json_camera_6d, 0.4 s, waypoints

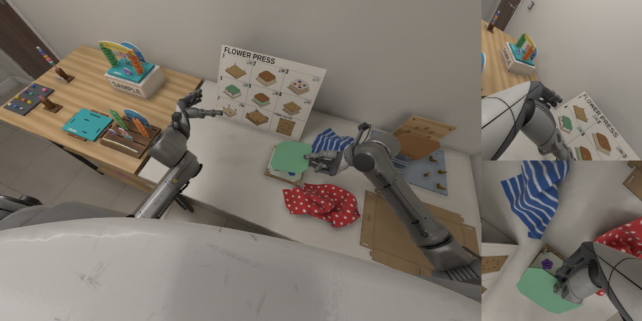R 249 -7 722, -86 -11 50, 36 56 75, 0, tips 17 43 133, 26 56 135, 7 56 134, -11 46 60. L -109 -196 657, 76 -43 49, 64 62 -45, 104, tips 9 10 133, 25 -112 135, 6 -113 135, -11 -113 131. Base. Camera 735, 0 -47 -88
{"right": {"position": [0.249, -0.007, 0.722], "rotation": [0.366, -0.822, 0.437, 0.363, 0.558, 0.747], "gripper": 0.000, "thumb": [0.017, 0.043, 0.133], "index": [0.026, 0.056, 0.135], "middle": [0.007, 0.056, 0.134], "ring": [-0.011, 0.046, 0.060]}, "left": {"position": [-0.109, -0.196, 0.657], "rotation": [0.109, -0.653, -0.749, 0.639, 0.623, -0.450], "gripper": 0.104, "thumb": [0.009, 0.010, 0.133], "index": [0.025, -0.112, 0.135], "middle": [0.006, -0.113, 0.135], "ring": [-0.011, -0.113, 0.131]}, "base": [0.000, 0.000, 0.000]}

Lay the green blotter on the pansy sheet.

{"right": {"position": [0.247, 0.007, 0.750], "rotation": [0.344, -0.847, 0.405, 0.356, 0.517, 0.778], "gripper": 0.000, "thumb": [0.015, 0.060, 0.126], "index": [0.024, 0.048, 0.131], "middle": [0.006, 0.049, 0.131], "ring": [-0.011, 0.046, 0.060]}, "left": {"position": [-0.109, -0.196, 0.657], "rotation": [0.109, -0.653, -0.750, 0.639, 0.624, -0.450], "gripper": 0.104, "thumb": [0.009, 0.010, 0.133], "index": [0.025, -0.112, 0.135], "middle": [0.006, -0.113, 0.135], "ring": [-0.011, -0.113, 0.131]}, "base": [0.000, 0.000, 0.000]}
